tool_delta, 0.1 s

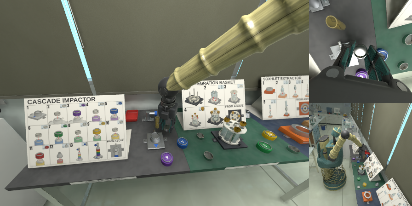R 69 385 415, 5 99 12, 91 0 -42, 37. Base. Camera 471, 0 51 86, 100 0 0

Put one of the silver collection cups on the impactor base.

R483484492503499481494 B500500500
